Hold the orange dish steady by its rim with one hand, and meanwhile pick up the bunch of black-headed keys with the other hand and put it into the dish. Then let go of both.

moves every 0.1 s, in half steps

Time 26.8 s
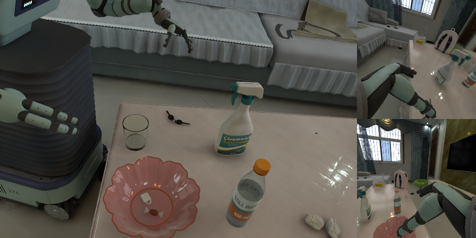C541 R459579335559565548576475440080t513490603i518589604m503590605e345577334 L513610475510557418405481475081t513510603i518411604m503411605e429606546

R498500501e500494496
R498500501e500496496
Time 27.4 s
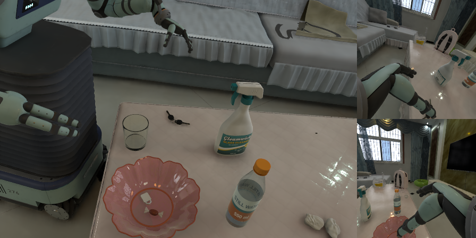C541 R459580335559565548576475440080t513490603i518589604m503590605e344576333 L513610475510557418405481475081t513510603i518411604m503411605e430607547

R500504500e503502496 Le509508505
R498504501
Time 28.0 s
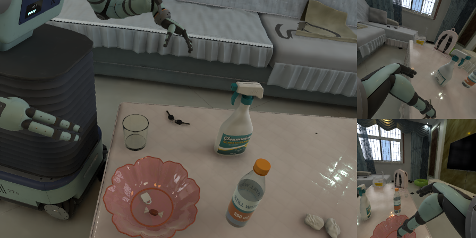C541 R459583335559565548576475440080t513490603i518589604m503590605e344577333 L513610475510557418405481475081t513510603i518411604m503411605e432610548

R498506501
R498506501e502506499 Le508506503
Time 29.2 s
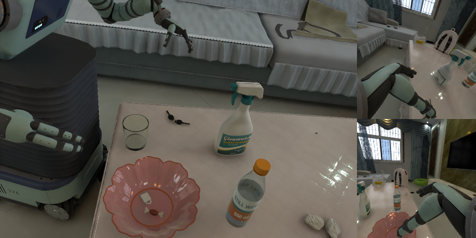C541 R459589335559565548576475440080t513490603i518589604m503590605e343580334 L513610475510557418405481475081t513510603i518411604m503411605e437614551

R498506501e499486494
R500504500e496470491
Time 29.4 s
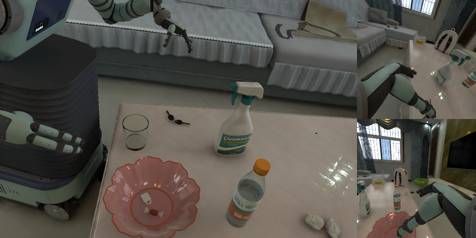C541 R459590335559565548576475440080t513490603i518589604m503590605e343579334 L513610475510557418405481475081t513510603i518411604m503411605e438615552

R497504499e499454489
R497504499e497444488
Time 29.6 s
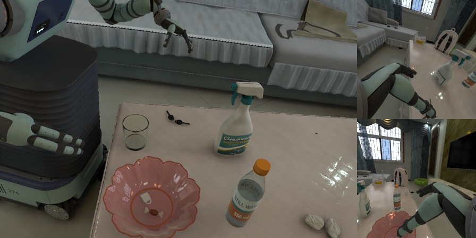C541 R459591335559565548576475440080t513490603i518589604m503590605e342574333 L513610475510557418405481475081t513510603i518411604m503411605e439616552

R498504501e501442488
R498504501e506446489
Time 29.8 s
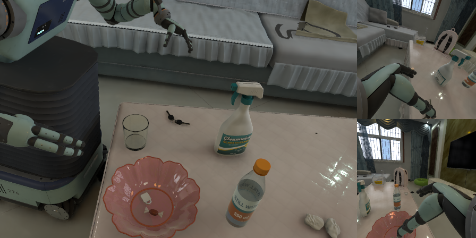C541 R459592334559565548576475440080t513490603i518589604m503590605e342567332 L513610475510557418405481475081t513510603i518411604m503411605e440616552

R498504501e509452491 Le510494513
Re510456493 L501498502e519444551
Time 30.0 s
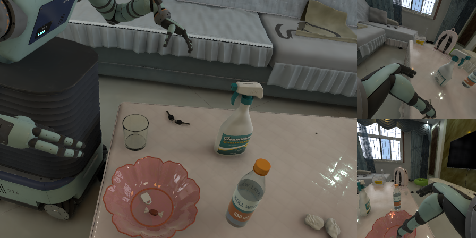C541 R459593335559565548576475440080t513490603i518589604m503590605e343562331 L513610475510557418405481475081t513510603i518411604m503411605e440615554

R498500501e510462493 Le530388579
R496500502e511468495 Le536358574
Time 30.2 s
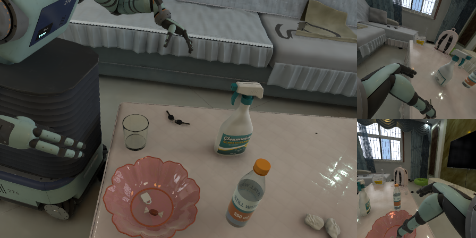C541 R460593335559565548576475440080t513490603i518589604m503590605e344557331 L514610475510557418405481475081t513510603i518411604m503411605e444604562

R496500500e509476496 Le537362551
R497500499e509482496 Le533386529
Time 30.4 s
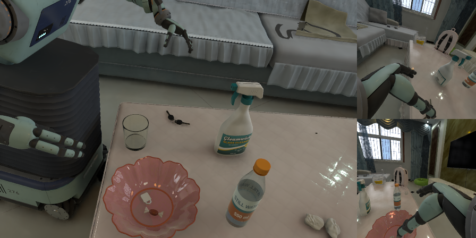C541 R459593335559565548576475440080t513490603i518589604m503590605e344554331 L514610475510557418405481475081t513510603i518411604m503411605e447588568

Re509486496 Le526416512
R497498499 L498498501e518446505
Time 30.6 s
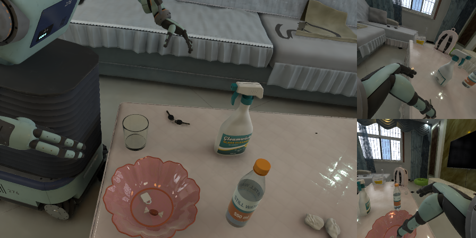C541 R460593335559565548576475440080t513490603i518589604m503590605e345552331 L514611475510556418405481475081t513510603i518411604m503411605e450579570

Le511474499
hold
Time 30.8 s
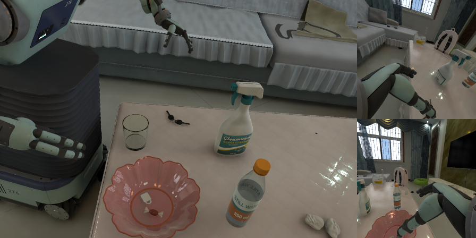C541 R459593335559565548576475440080t513490603i518589604m503590605e345551331 L514611475510556418405481475081t513510603i518411604m503411605e451575570

hold
hold
Lm500501500
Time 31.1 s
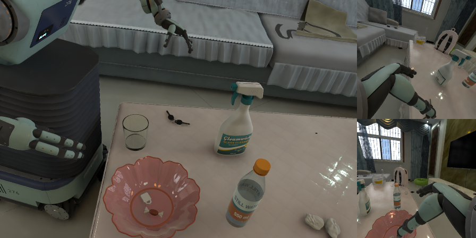C541 R459593335559565548576475440080t513490603i518589604m503590605e345551331 L514611475510557418405481475081t513510603i518411604m503411605e451575570

Li498500500m500516499
Li497500500m500537488
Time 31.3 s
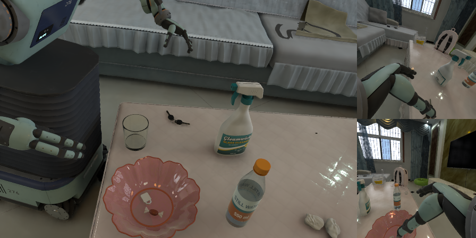C541 R459593335559565548576475440080t513490603i518589604m503590605e345551331 L514611475510557418405481475081t513510603i517411604m503421605e451575570

Li496500500m501547468
Li497500500m502535463
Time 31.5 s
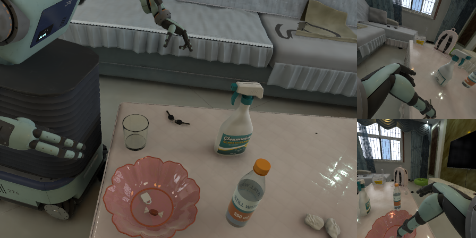C541 R459593335559565548576475440080t513490603i518589604m503590605e345551331 L514611475510557418405481475065t513510603i514411604m504455584e451575570

hold
Li499500500m501504488
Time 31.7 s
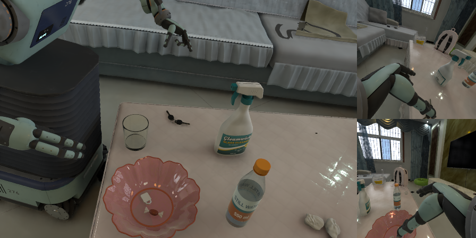C541 R459593335559565548576475440080t513490603i518589604m503590605e345551331 L514611475510557418405481475061t513510603i513411604m505463568e451575570

Lm500501494
Lm500500496
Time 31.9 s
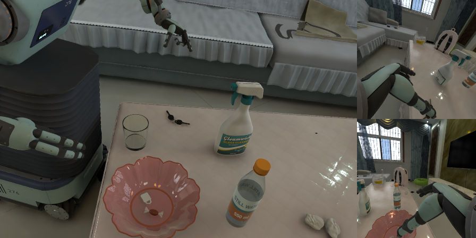C541 R459593335559565548576475440080t513490603i518589604m503590605e345551331 L514611475510557418405481475061t513511603i513411604m505463564e451575570

R496500502497498499500t500506501i500494501m500494500 L499500498t500494501i500506501
R496508502495496498500t500511501i500489501m500488500 L503502497503500501500t500491500i500511498
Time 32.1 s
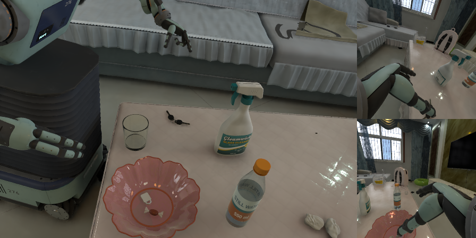C541 R459594335559566548577474441080t513493604i518585605m503586605e345551331 L514611475510557418405481475055t513507604i513415605m505463563e451576570

R495520504489494496500t500511501i500487501m500488500 L507510490509498500500t500488494i500511494
R494534507482492495500t500512500i500489500m500488500 L510522482513496499500t500487488i500512487
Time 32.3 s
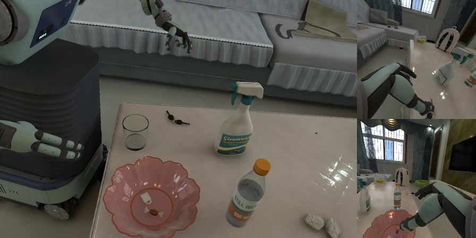C541 R459597335559567546578470445064t513501605i518577606m503578605e345553331 L515613474511560421405482473042t513499601i513424601m505463563e454576569

R493548510477488493500i500494500 L509534476515496500500t500489488i500511489
R492558512472486493500t500510500i500495500m500497500 L506544471521496502500t500489491i500510493
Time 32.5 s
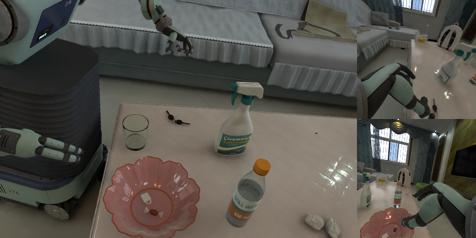C541 R458603337559569542579462452054t513506605i518572606m503573605e344560331 L516618471512565425406484471031t513491593i513432593m505463563e459581567

R493562514470484492500t500502500i500499500m500498500 L499554465525494502500t500497499i500502500m500500499
R496564515468484493500t500503500i500498500 L491558462527494501500t500490498i501508497m500500497
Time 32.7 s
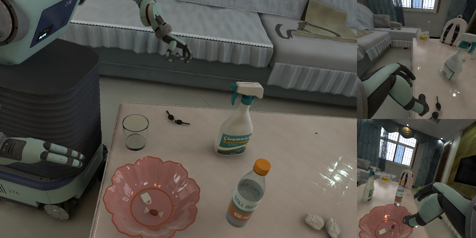C541 R458611338559572537580455461050t513509605i518571606m503572605e344566331 L516625467513572432407486467027t513488592i513434593m505463562e464589562

R498564514468484493500t501516498i500490499m500493499 L486560460528494503500t500499499i500502499m500500499
R500564513468484493500t500501500i500498500m500497500 L482562462528494503500t500496498i500504498
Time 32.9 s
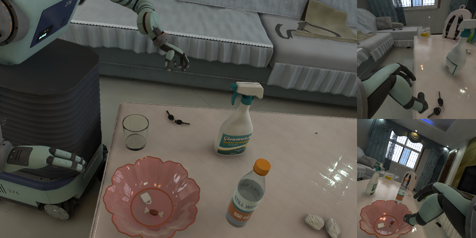C541 R458618339559574532581448472039t513516604i518566605m504569605e345572331 L515632463514578440408489464021t513485591i514438591m505463561e468600555

R501564513470484492500t500506500i500496500m500496500 L482562466527494501500t500501499i499498501m500500502
R504562514470484492500t499493500i500503500m500501500 L483562468527494501500i500498501m500500501e512570431
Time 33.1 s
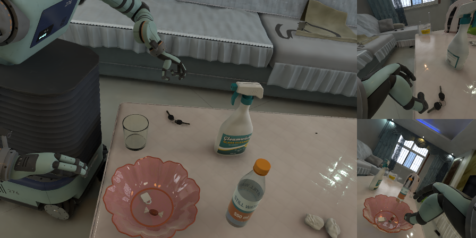C541 R459626340560576526580442483039t513515604i518566605m504568605e346577330 L513639459515584448408492461021t513484590i514437591m505463562e470609547

R509562514468484493500t500495500 L484562470525494502500e498572428
R514562511468484493500m500501500 L485560472525494502500e479574430
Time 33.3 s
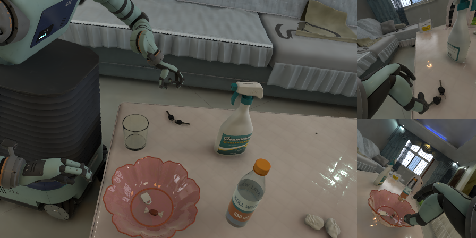C541 R460633342561577521579438496044t513511604i518568605m504569605e348583330 L511646456515589457409495458023t513485590i514436592m505463562e470617540

R516556510472484493500 L488554479522494501500
R516546510475486494500 L493544485518496501500
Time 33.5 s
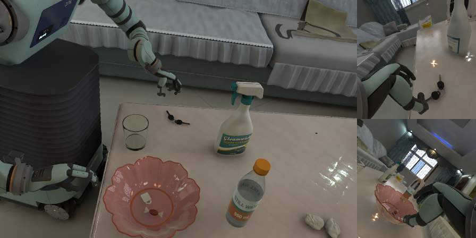C541 R462640343562577516577436506046t513510604i518568605m504569605e351588329 L510652454516592464410499456023t513485590i514436592m505463562e467623533

R514534507480490496500 L496532491512498501500
R511520504488494497500 L500518496507498501500
